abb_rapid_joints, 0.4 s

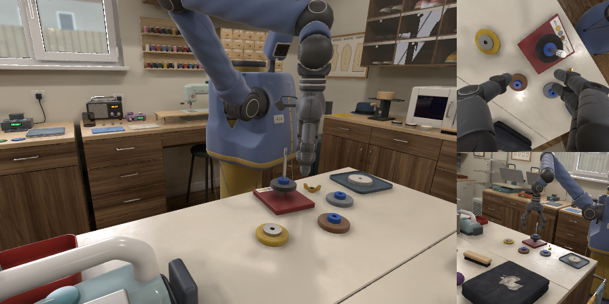R joints -9 134 8 114 -66 36 9, 595 -553 1025, 1 0 -100, -49 87 0, 79, tips 0 -52 176, 15 50 178, -15 50 178. Torso joints 495. Base. Camera 920 -1146 1242, -69 67 -29, 69 72 1
MoveAbsJ [-8.6,133.5,7.8,113.5,-65.9,36.5,8.7], vmax, fine, tool0;
g_MoveTo 79.2;
Set_thumb [0.0,-51.8,176.3];
Set_index [15.2,49.9,178.2];
Set_middle [-15.2,49.9,178.1];
Set_torso [494.8];
Set_base [0.0,0.0,0.0];

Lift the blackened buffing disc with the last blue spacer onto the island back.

MoveAbsJ [0.6,134.1,5.4,117.7,-70.7,40.5,7.2], vmax, fine, tool0;
g_MoveTo 79.9;
Set_thumb [0.0,-52.1,176.3];
Set_index [15.2,50.3,178.2];
Set_middle [-15.2,50.3,178.1];
